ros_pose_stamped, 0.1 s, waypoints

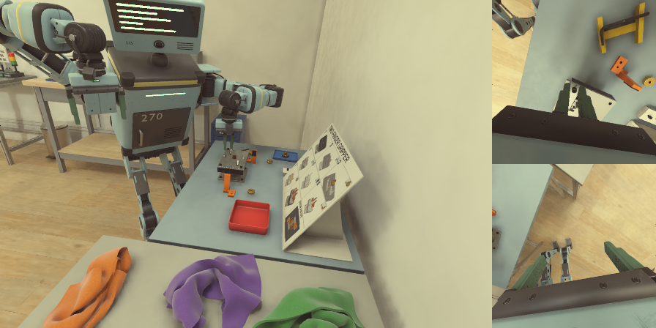R 407 -288 293, 0 0 -100, 0 -100 0, 110. L 371 187 91, 0 0 -100, 53 85 0, 16. Base. Camera 1234 -396 531, -70 56 -45, 60 80 7
right_pose: {position: {x: 0.4074, y: -0.2880, z: 0.2930}, orientation: {x: -1.000, y: 0.000, z: -0.001, w: 0.000}}
right_gripper: {position: 0.1100}
left_pose: {position: {x: 0.3712, y: 0.1867, z: 0.0914}, orientation: {x: -0.276, y: -0.961, z: -0.001, w: 0.001}}
left_gripper: {position: 0.0157}
base: {forward: 0.0000, left: 0.0000, turn_left: 0.000}

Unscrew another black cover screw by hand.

right_pose: {position: {x: 0.4068, y: -0.2877, z: 0.2940}, orientation: {x: -1.000, y: 0.000, z: 0.000, w: 0.000}}
left_pose: {position: {x: 0.3715, y: 0.1865, z: 0.0913}, orientation: {x: -0.414, y: -0.910, z: -0.001, w: 0.000}}
base: {forward: -0.0002, left: 0.0002, turn_left: 0.000}
